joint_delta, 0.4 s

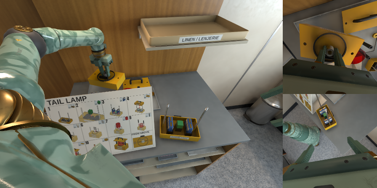R joints 91 24 -81 55 -102 107 70, 572 -121 289, -16 47 -87, 95 31 0, 110. L joints 98 71 -115 63 129 -85 34, 441 595 166, 1 -5 -100, 35 -94 6, 26. Torso joints 410. Base. Head 39 46. Camera 106 51 618, 54 44 -72, 63 -78 0

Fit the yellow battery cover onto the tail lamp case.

R500501500501500499501500 L579529559641555338398474 B500500500 E499500
